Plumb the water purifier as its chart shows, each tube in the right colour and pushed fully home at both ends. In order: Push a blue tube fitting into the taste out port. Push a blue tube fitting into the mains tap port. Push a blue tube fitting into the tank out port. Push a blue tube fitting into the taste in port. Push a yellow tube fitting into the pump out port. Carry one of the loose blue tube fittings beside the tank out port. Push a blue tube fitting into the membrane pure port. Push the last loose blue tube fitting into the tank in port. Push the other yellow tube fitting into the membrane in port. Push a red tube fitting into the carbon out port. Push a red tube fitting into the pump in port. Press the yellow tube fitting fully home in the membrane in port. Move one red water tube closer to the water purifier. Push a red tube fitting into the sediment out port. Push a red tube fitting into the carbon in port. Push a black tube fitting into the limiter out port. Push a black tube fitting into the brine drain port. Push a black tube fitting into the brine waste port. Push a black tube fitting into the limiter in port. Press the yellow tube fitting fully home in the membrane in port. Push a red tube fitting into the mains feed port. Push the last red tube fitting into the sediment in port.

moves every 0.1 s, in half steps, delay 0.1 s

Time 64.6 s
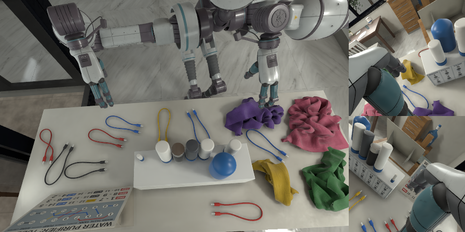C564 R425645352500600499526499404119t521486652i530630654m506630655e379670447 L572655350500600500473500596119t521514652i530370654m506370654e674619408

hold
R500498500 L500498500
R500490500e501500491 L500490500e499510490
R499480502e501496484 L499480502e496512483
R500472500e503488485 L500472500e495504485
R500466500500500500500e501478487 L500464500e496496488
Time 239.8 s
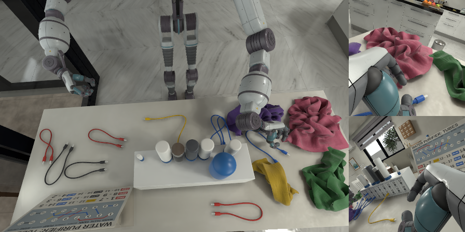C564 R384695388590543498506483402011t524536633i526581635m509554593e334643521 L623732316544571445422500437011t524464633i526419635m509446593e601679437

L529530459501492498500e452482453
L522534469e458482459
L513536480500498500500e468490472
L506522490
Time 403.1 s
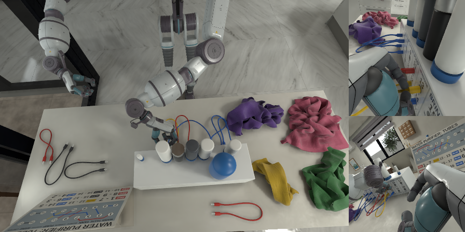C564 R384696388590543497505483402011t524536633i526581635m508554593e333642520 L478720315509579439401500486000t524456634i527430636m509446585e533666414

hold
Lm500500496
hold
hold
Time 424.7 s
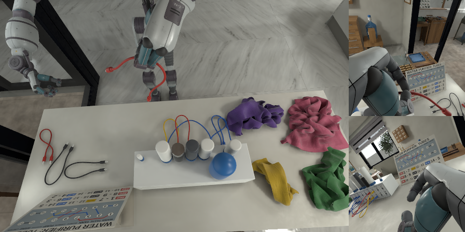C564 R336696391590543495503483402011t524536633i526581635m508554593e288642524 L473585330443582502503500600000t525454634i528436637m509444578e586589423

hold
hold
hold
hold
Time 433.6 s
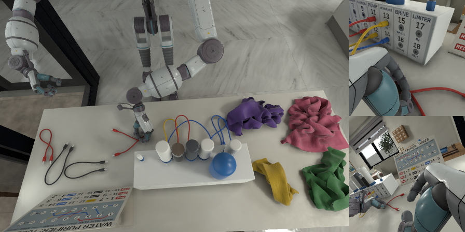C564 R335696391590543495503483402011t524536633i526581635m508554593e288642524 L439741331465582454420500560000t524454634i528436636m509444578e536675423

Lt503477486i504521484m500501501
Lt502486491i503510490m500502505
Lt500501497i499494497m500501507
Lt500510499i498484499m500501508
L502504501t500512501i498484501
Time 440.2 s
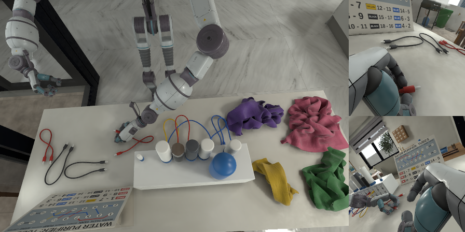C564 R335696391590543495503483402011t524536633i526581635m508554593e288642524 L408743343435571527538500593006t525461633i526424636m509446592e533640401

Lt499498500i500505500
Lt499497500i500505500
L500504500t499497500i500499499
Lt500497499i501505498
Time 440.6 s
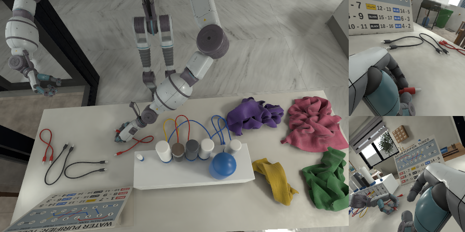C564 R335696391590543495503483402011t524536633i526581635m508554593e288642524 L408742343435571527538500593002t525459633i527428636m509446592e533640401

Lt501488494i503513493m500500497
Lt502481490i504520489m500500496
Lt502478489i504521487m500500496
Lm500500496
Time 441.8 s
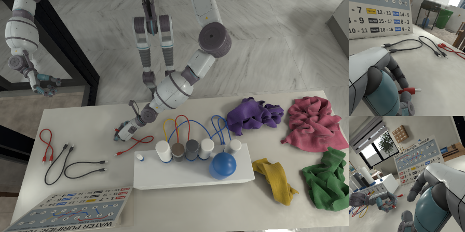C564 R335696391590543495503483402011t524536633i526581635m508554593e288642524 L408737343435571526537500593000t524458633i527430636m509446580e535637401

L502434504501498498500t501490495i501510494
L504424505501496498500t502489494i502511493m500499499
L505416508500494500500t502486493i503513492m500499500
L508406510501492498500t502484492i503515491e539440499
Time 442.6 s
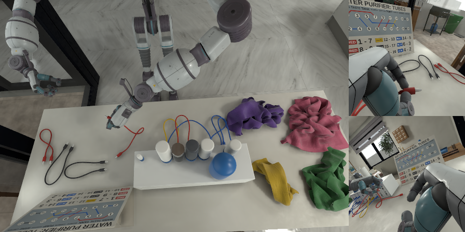C564 R335696391590543495503483402011t524536633i526581635m508554593e288642524 L411700345433572518526500597000t524458633i527430636m509444578e549615400

L513394518499486497500e532436509
L514396519500486496500
L514398519500484496500
L514396519500484496500e521432511
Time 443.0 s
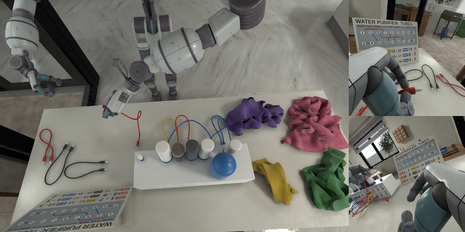C564 R335696391590543495503483402011t524536633i526581635m508554593e288642524 L414675349433574509513500599000t524458633i528430636m509444578e558599403

L519400519500484496500e519428512
L529402521502480494500e521424519
L541410524500478493500e524430522
L557422530501474491500e534436529
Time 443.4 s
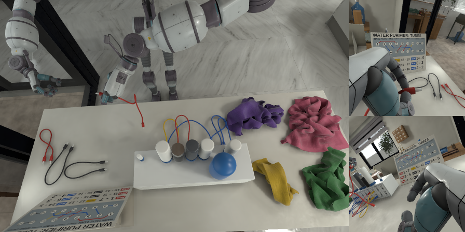C564 R335695391590543495503483402011t524536633i526581635m508554593e288642524 L420654353435576498498500600000t524458633i528430636m509444578e564585407

L575444531502472489500e541448533
L587462532502472489500e546456539
L594480532503472488500e548466540
L593496529505472489500e546478536
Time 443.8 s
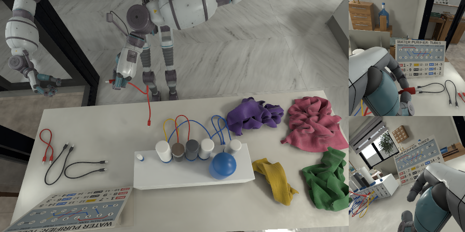C564 R335696391590543495503483402011t524536633i526581635m508554593e288642524 L436645359441580488479500598000t524458633i528430636m509444578e571578413

L588506526505476489500e542488534
L579510522504480491500e536492533
L567506517503482492500e527490529
L557510515504484493500
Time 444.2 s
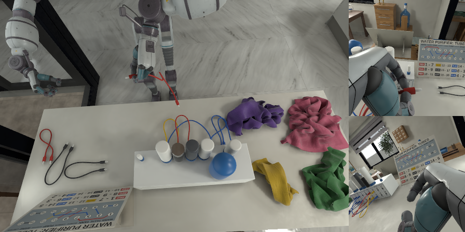C564 R335695391590543495503483402011t524536633i526581635m508554593e288642524 L454646364448583479463500593000t524458633i528430636m509444578e581575421

L548510514504486493500
L538506510503488495500
L531506508503492495500
L520512506502494497500t504479489i503520487
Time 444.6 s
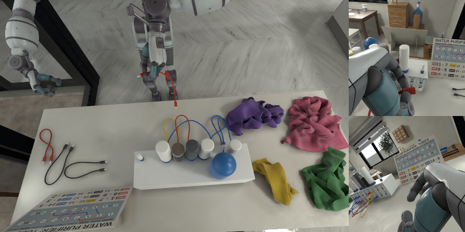C564 R335696391590543495503483402011t524536633i526581635m508554593e288642524 L465647367453585476454499589000t524458633i528430636m509444578e587575427

L514518504t504483491i503516490m500499499e503504502
L515528503501496498500t503487494i502513493m500499498e504510500
L519534503501494498500t502490495i502510494m500500499e508516503
L526544507500494500500e508526505
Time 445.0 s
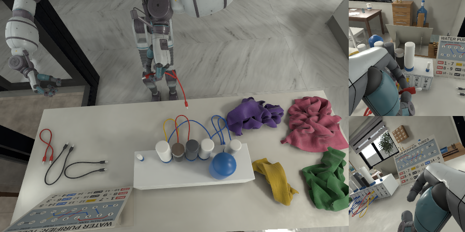C564 R335696391590543495503483402011t524536633i526581635m508554593e288642524 L468652368455586476451499587001t525458633i528430636m509443577e588577427

L530550509498492499500m500500501e513530506
L535560508500490500500e516538505
L539562506500488500500e516540508
L546574506500486500500e517546511
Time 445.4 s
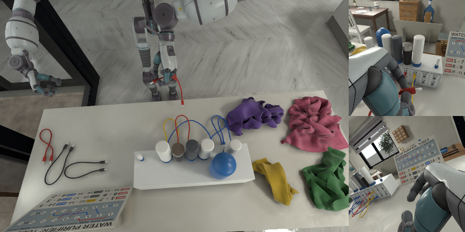C564 R335696391590543495503483402011t524536633i526581635m508554593e288642524 L476665370457586472445499583001t525458633i527430636m509443578e591585429

L553576503498484499500e517546514
L559578500500480500500e519554515
L562578497500476500500e525576521
L565574492501474498500
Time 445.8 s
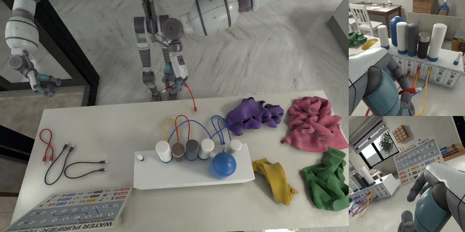C564 R335696391590543495503483402011t524536633i526581635m508554593e288642524 L486679370460586467435499576001t525458633i527430636m509443578e595593432

L567568484500472500500t502488495i502511494m500501501
L569564478500470500500t502486494i502513493e513562520
L568562472500468500500t502484492i503515491e508562517
L565558466502464501500t502486494i503513493e498544503
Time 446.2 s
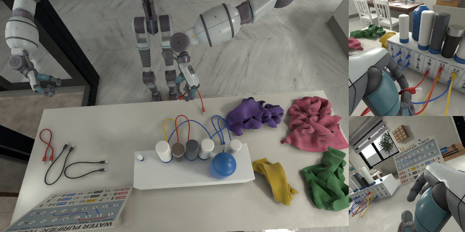C564 R335696391590543495503483402011t524536633i526581635m508554593e288642524 L501694366468586460421499561000t525458633i527430636m509444578e599607436

L557550456501464503500t502484492i503515491
L546550451504464505500t503482491i502517489e485546490
L536542447505464508500t503480489i501519487e484564495
L527536444503464509500t503478488i502521486e481572497
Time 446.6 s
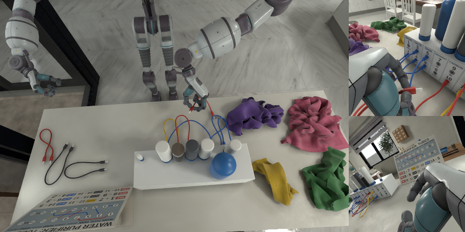C564 R335696391590543495503483402011t524536633i526581635m508554593e288642524 L514706354477586454407494535000t525458633i528430636m509444579e597620436

L520532439502464511500e474572493
L513530435501466513500e466562486
L508536436501468513500e462566485
L505540437500470512500e459576490
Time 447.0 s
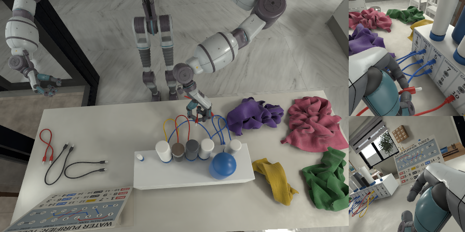C564 R336696391590543495503483402011t524536633i526581635m508554593e288642524 L518712343481585451402485513000t525458633i527430636m509444579e592631435

L505550444500474512500e456584498
L505556456499482509500e461584506
L503554469497488505500e464576512
L500554481e472558510
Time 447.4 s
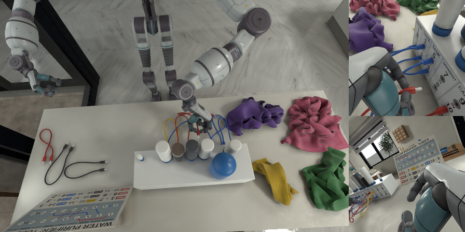C564 R335696391590543495503483402011t524536633i526581635m508554593e288642524 L519723331483584449403478496000t525458633i527430636m509444579e583648434

L500544486497498501500e479542510
L498538492e484536511
L500530496e488530511
L499516497
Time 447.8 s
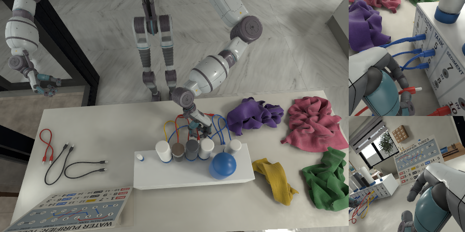C564 R335696391590543495503483402011t524536633i526581635m508554593e288642524 L519732329483584448403477495000t525458633i527430636m509444579e578658436

hold
hold
L499502502t502480490i504519489m500499499
Lt502484492i503515491m500499498
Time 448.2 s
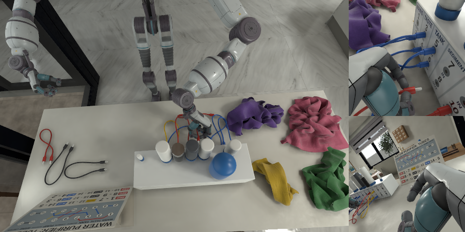C564 R335696391590543495503483402011t524536633i526581635m508554593e288642524 L519733329483583448403477495000t525458633i527430636m509444579e577660437

Lt501488495i502512494
hold
L502500489502496501500t501489495m500500501
L504502472504492500500
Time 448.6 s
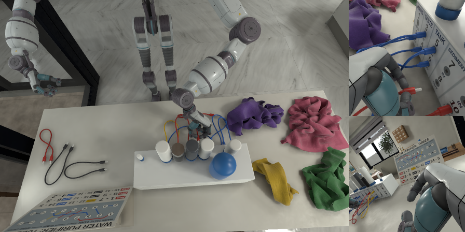C564 R335696391590543495503483402011t524536633i526581635m508554593e288642524 L519733328484584448403477494001t524458633i527431636m509443577e576661436

L504502460504492500500
L505500456504492500500t502486493i503514492m500501501
L504498464t502484492i503516491
L503498476t502482491i503518490
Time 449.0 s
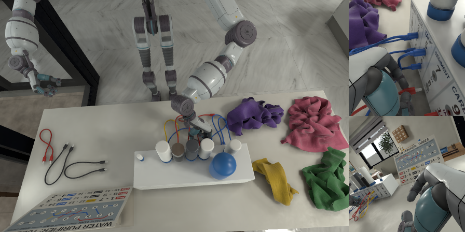C564 R335696391590543495503483402011t524536633i526581635m508554593e288642524 L520734321486585449404477488000t524458633i528431636m509444578e571661432

L504498483t503479490i503520488
L501496484t503477488i502522486
L501496487t503476487i503523485
hold
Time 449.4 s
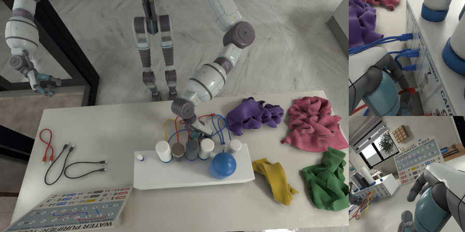C564 R336695391590543495503483402011t524536633i526581635m508554593e288642524 L520734318486585449404477487000t524458634i527431637m509444578e569661430

L499498494
hold
hold
L500498488494500498500
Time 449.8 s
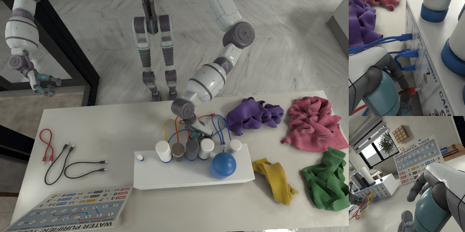C564 R336696391590543495503483402011t524536633i526581635m508554593e288642524 L520734318486585449404477487000t524458634i527431637m509444578e569661430

L502500482488496497500
L501498479492490497500e478518498
L502496478498486499500e467520493
L503496476501486498500e466518490
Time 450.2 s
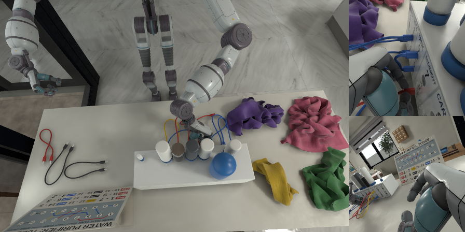C564 R335695391590543495503483402011t524536633i526581635m508554593e288642524 L520734316491581443405476482000t522457634i527431637m509444578e567664430

L506496475501488498500e467514488
L508500477501490498500e470512491
L508502477e475510491
L509504482502498497500
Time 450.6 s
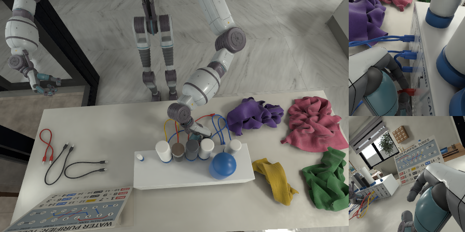C564 R335695391590543495503483402011t524536633i526581635m508554593e288642524 L520733314496581442407476473000t520457633i527430637m509444578e560669430

hold
hold
L509502482
hold
hold
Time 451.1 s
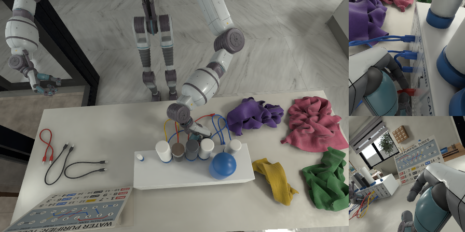C564 R335695391590543495503483402011t524536633i526581635m508554593e288642524 L521733314496581441407476473000t519457633i527430637m509444578e559669430

L504500491503500499500t507479489i504521486m500500501e494504501
L502500497500500500500t506489494i502509492m500501506e495512508
L501500498t504502500i499494497m500502510
Lt504507501i498489499m500500508
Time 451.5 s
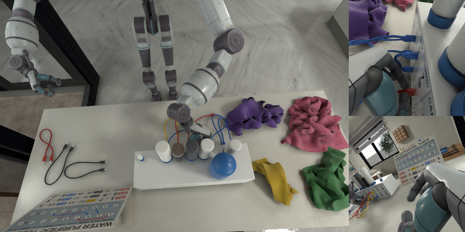C564 R336696391590543495503483402011t524536633i526581635m508554593e288642524 L520733314496580440407475472000t521458633i527429635m509446584e559671431

L504492505503508495500t504508501i499489500m500499508e506504509
L508486517503516492500t502506500i499490501m500500503e523504520
L507474540500522488500t500502499i499492500m500500504e550496532
L503460559496528488500i499494500e568486542
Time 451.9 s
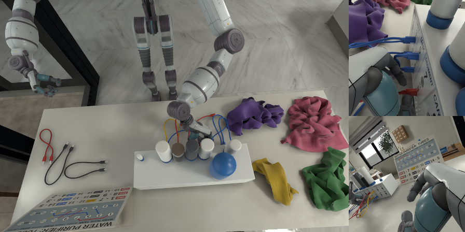C564 R335696391590543495503483402011t524536633i526581635m508554593e288642524 L521731318495581441404479481013t525465633i526418635m509446591e564672435

L500444571493530488500e577480547
L496430573495526490500t500499500i500499501e573474545
L493420567495520492500i500502500e562470533
L493410555496514495500i500504500e553466522
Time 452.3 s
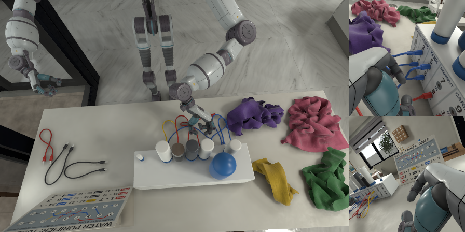C564 R336696391590543495503483402011t524536633i526581635m508554593e288642524 L520719331490579439401486497014t524465633i525415635m509445593e575669443

L496404543499508497500e540464512
L498398537501504498500i500503500e529466502
L499396535e524466499
L496402543e523470498
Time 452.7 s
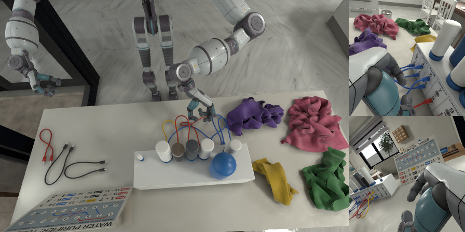C564 R335696391590543495503483402011t524536633i526581635m508554593e288642524 L519696341488578439401487503011t524464633i526419635m509445593e585660446

L495410556e526472505
L495434575e525482516
L496472588e527494532
L495510597e525506542
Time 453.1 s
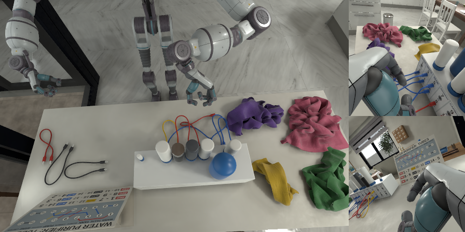C564 R335696391590543495503483402011t524536633i526581635m508554593e288642524 L518682353488578438401487503011t524464633i526419635m509445593e589656447

L497538590e523516546
L495548575e516518541
L498546556e512514534
L497534538
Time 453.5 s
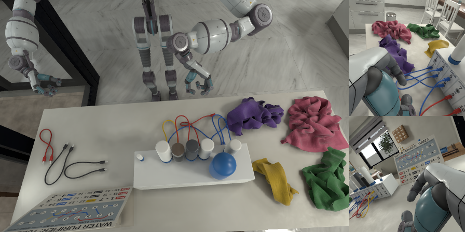C564 R335696391590543495503483402011t524536633i526581635m508554593e288642524 L517690370488578438401487503011t524464633i526419635m509445593e594659456

L498522522
hold
hold
hold
hold
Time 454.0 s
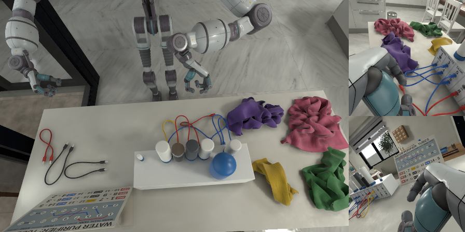C564 R335696391590543495503483402011t524536633i526581635m508554593e288642524 L517694374488578439401487503011t524464633i526419635m509445593e595660460

B500503500
B500508500
B500515501
B500521502
B500526502
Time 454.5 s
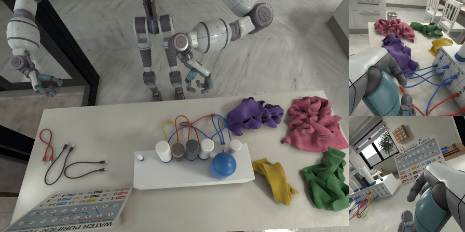C564 R338696391590543495503483402011t524536633i526581635m508554593e291642524 L519694374489578439401488502011t524464633i526419635m509445593e598660460

B500530502
B501533502
B501534502
B500535502
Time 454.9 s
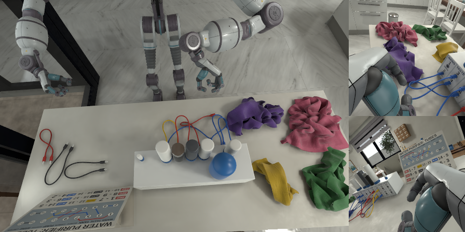C564 R352696390590543496504483402011t524536633i526581635m508554593e303642524 L534694375489578439401487502011t524464633i526419635m509445593e611660461

B500536502
B500535502
B500532502
B500529502
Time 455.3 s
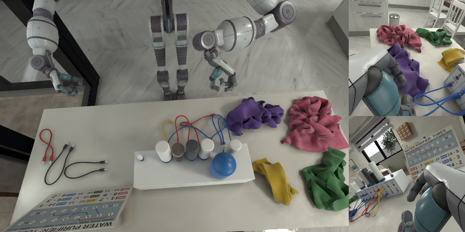C564 R368696390590543496504483402011t524536633i526581635m508554593e319642523 L550694376489578439401487501011t524464633i526419635m509445593e626660462

B501525502
B501520501
B500514501
B500508500
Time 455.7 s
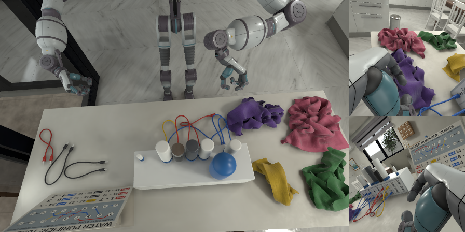C564 R381696390590543497505483402011t524536633i526581635m508554593e331642523 L562694376489578439401487501011t524464633i526419635m509445593e639660464

hold
hold
hold
hold
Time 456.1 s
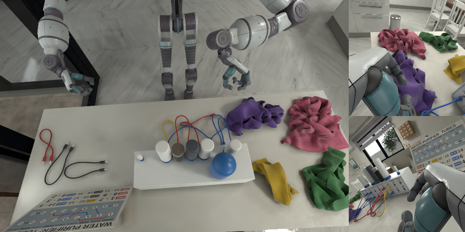C564 R382696390590543497505483402011t524536633i526581635m508554593e331642523 L563694377489578439401487501011t524464633i526419635m509445593e639660464

hold
R521494497 L508484503498506499500
R541488491501498503500 L511466505495514497500
R564480486502496504500 L519448507493522496500
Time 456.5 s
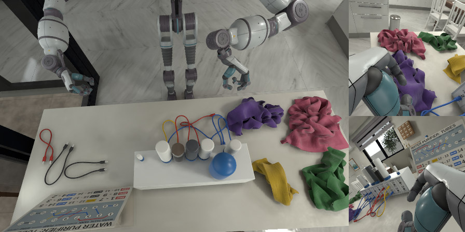C564 R384695389590543497505483402011t524536633i526581635m508554593e331641522 L564691377488578438401488504011t524464633i526419635m509445593e642657465

R579476484502496504500 L522438510491526496500e555434540
R593474481501494506500 L530432512489530498500
R600472481501494506500e488472456 L536432514488534497500
R601472479501494506500e487470449 L541438517488536497500
